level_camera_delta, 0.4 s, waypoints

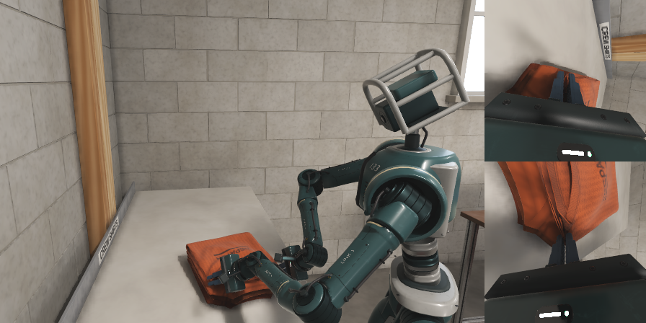R 134 650 1085, -43 63 64, -20 -76 62, 5. L -98 650 1022, -73 54 43, -21 -77 60, 8. Base. Camera 1527, 0 23 97, 100 0 0

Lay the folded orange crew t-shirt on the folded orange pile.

R500500500500501500510 L500500500500500500499 B500500500
